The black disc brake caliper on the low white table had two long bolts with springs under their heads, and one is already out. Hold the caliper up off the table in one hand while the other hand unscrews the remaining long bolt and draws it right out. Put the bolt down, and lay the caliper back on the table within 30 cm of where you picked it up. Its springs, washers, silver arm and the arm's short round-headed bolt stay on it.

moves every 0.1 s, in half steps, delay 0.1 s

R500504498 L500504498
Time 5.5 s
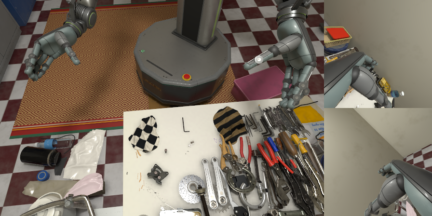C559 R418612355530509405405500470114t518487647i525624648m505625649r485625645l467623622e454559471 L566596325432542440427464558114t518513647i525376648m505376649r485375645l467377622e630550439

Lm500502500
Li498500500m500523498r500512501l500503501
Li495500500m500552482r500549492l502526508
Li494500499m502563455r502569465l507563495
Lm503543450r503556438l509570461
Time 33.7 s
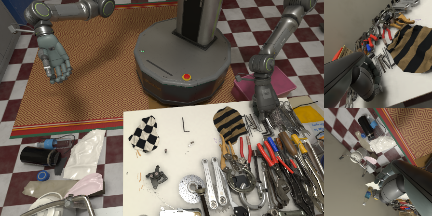C559 R398642371535500406500600500018t518538648i525574649m505573649r485575645l467577630e425644487 L609707368514599502480500598000t521453627i523434628m508448585r488452575l475454568e645622456

Lm500500496r500500497l501499497
Lm500500496r500500497l501499497
Lm500500496r500499497l500499497
hold
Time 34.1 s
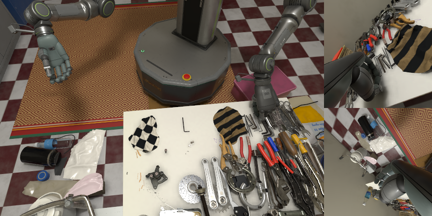C559 R398642371535500406500600500018t518538648i525574649m505573649r485575645l467577630e425644487 L609707368514599502480500598000t521453627i523434628m508448579r488452571l475452565e645622456

Lm500500497r500499497l500500497
hold
Lm500499497r499499497l500499498
L501506510
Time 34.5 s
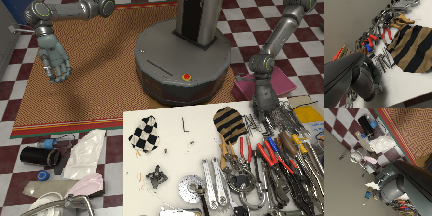C559 R398642371535500406500600500018t518538648i525574649m505573649r485575645l467577630e425644487 L609707368514599502480500598000t521453627i523434628m508448576r488451568l475452562e645622456

L497502520
L495502538t501493497m500499499r500498499l500499499
L491502551
L490502561
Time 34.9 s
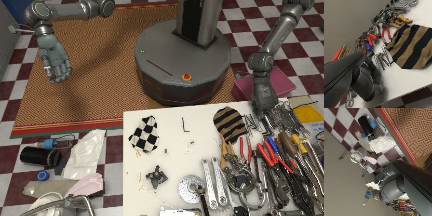C559 R398642370535500406500600500018t518538648i525574649m505573649r485575645l467577630e425644487 L609707371514599503480500598000t521453628i523435629m508446574r488449567l474450561e644622458

L487502565
L487504567t501496497i500502499
L487504567i500501500m500501501r500500501l501501501
L488504557m500501502
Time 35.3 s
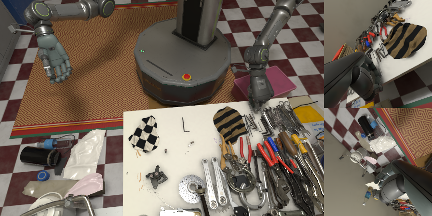C559 R398642371535500406500600500018t518538648i525574649m505573649r485575645l467577630e425644487 L607707381514599503480500598000t521453628i522435628m508446574r488449567l474450560e640622470

L492504545t500496498m500501503r500501501l501501502
L494504527r500501501
L498504516t500497499m500500501
Lt500499499i500501500m500500499r500499500l500500499
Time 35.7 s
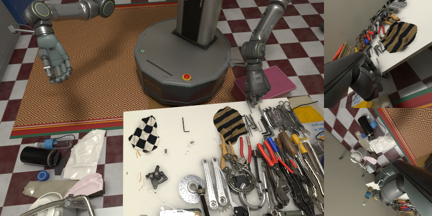C559 R398642371535500406500600500018t518538648i525574649m505573649r485575645l467577630e425644487 L606707388514599503480500598000t521453628i522435629m508447577r488450568l474451562e635621479

Lt500501500i500499500r500499499
hold
Lt500502500
Lt500505500i499495500m500501505r500502503l500501502
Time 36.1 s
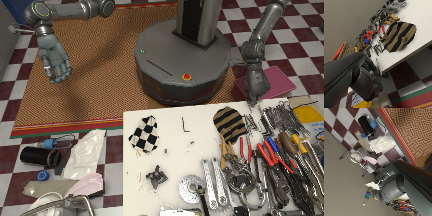C559 R398642370535500406500600500018t518538648i525574649m505573649r485575645l467577630e425644487 L606707389514599503480500598000t521454628i522434629m508447576r488449568l474451561e635620480

Lt500508500i499492501m500500507r500501505l501502506
Lt500508500i499492501m500501508r500501505l500501505
Lm500500506l501500503
Lt500502500m500500505r500500502l500500502
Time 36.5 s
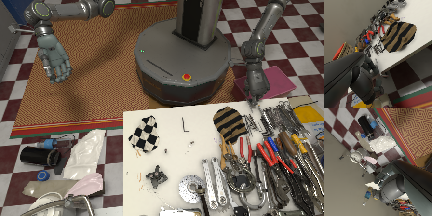C559 R398642370535500406500600500018t518538648i525574649m505573649r485575645l467577630e425644487 L606707389514599503480500598007t521462628i521426629m508449584r488451573l474453566e635620480

Li499499500r500500502
Li499499500r500500502l500500502
Lr500500502l501500502
Lr500500502l501500502
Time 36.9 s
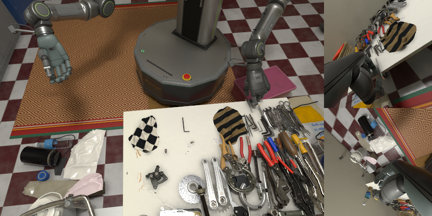C559 R398642370535500406500600500018t518538648i525574649m505573649r485575645l467577630e425644487 L606707389514599503480500598009t521463628i521425629m508448588r488451575l474453569e635620480

Lr500501502
Ll500500501
Lr500501501
Li500500501r500501501
